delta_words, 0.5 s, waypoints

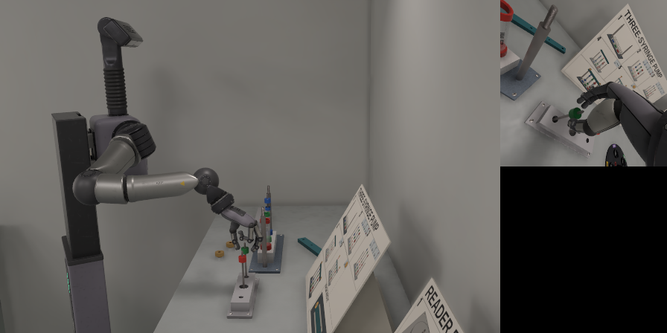R -31 486 1258, -1 100 0, 97 1 -25, 30, tips 12 18 104, 20 61 105, 6 61 105, -8 34 55. Base. Camera 604, -1 21 98, 100 4 0

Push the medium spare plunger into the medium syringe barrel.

R left 1 down 5 close 10t500504500i500494500m500495500r500501499 B500500500
